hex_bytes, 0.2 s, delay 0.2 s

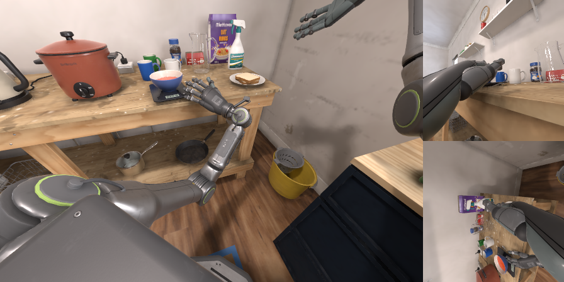R 304 -33 658, -88 -7 47, 29 70 65, 41, tips 81 105 103, 39 158 129, 7 170 134, -26 160 129, -54 130 116. L -41 315 676, -46 43 78, 64 77 -4, 27, tips 82 -104 103, 37 -145 136, 7 -155 144, -24 -146 137, -52 -124 119. Camera 303, 0 67 74, 100 0 0

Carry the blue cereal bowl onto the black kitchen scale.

8008007FC7FF801800A228008008008008008008008008008008008008008008007FF7F5808800801800C1D800800800800800800800800800800800800800800800
